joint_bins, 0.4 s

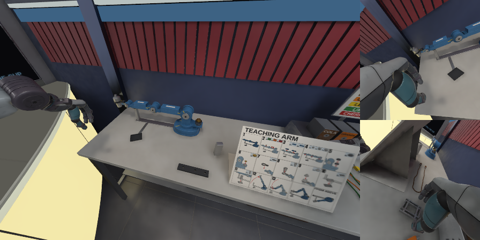R joints 101 73 -109 50 145 -74 -105, 602 -755 897, 0 0 -100, 40 91 0, 69, tips 21 13 153, 30 103 154, 6 103 154. L joints 116 88 -96 118 64 -62 47, 620 500 1092, 0 -1 -100, -98 -18 0, 28, tips 21 -34 153, 30 -83 154, 5 -82 154. Torso joints 503. Base. Head 3 39. Camera 186 4 1484, 78 4 -63, 5 -100 0

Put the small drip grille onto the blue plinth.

124 136 129 143 127 140 133 149 128 128 128 128 128 128 128 128 128 128 128 128 127 128 128 128 60 128 128 128 128 128 128 128 128 128 128 128 128 128 128 128
